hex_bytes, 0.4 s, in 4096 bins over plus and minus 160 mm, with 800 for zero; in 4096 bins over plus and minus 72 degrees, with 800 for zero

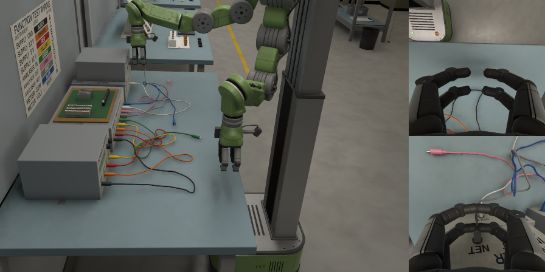R -269 663 1832, 6 99 -12, 5 -12 -99, 0, tips 19 -4 131, 18 5 132, -18 7 128, -18 -8 129. L 106 695 1053, 0 100 0, 6 0 -100, 20, tips 18 18 131, 18 -18 130, -18 -19 130, -18 18 131. Base. Camera 781, 2 49 87, 100 -5 0

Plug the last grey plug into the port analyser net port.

81E7F980E800800800FFF8008008008008008008008008008008008007F67FF802800800800D70800800800800800800800800800800800800800800800
